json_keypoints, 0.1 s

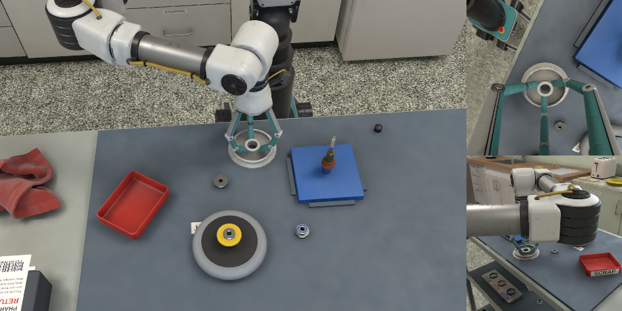R 478 -118 27, 0 0 -100, 100 -2 0, 30, tips 0 -20 199, 20 12 199, -18 11 199. Camera 1155 -205 928, -58 4 -81, 9 100 -2
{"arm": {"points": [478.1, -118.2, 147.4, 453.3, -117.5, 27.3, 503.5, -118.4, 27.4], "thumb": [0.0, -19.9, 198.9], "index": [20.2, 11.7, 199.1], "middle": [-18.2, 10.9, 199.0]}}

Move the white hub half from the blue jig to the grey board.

{"arm": {"points": [478.4, -118.5, 146.3, 461.0, -117.5, 26.3, 496.2, -118.8, 26.3], "thumb": [0.0, -13.9, 197.4], "index": [10.2, 7.2, 196.6], "middle": [-8.7, 6.3, 196.5]}}
